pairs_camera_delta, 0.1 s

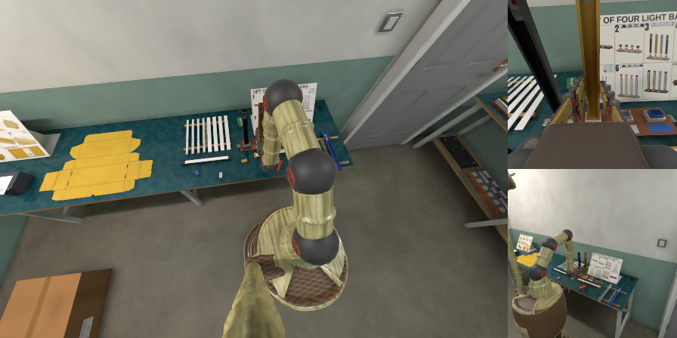R 43 -227 1041, -14 -75 64, 99 -13 7, 29. Base. Head -9 64. Camera 1726, 0 -43 -90

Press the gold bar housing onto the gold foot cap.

position x=+0 y=+0 z=+0 rotation rx=+0.1 ry=+0.0 rz=+0.0 grip=-10 | base forward=+0 left=+0 turn_left=+0.0
